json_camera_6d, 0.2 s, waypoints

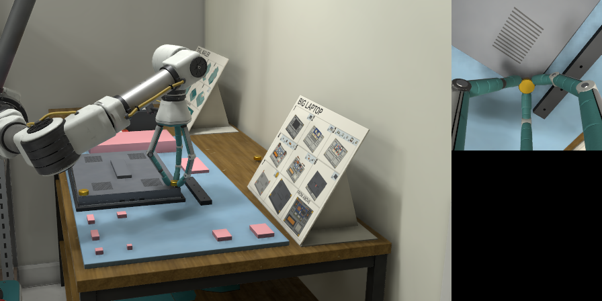R -125 74 1575, -1 96 27, 94 -9 34, 18, tips 0 -15 199, 13 7 200, -14 8 199. Base. Camera 553, 1 -96 -27
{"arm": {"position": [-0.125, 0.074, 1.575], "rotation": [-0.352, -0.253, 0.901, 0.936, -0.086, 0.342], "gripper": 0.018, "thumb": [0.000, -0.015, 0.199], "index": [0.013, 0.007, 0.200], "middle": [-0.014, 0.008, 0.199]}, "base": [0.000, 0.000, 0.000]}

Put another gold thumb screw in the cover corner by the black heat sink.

{"arm": {"position": [-0.125, 0.067, 1.573], "rotation": [-0.352, -0.253, 0.901, 0.936, -0.086, 0.341], "gripper": 0.003, "thumb": [0.000, -0.010, 0.197], "index": [0.004, 0.003, 0.197], "middle": [-0.006, 0.004, 0.197]}, "base": [0.000, 0.000, 0.000]}
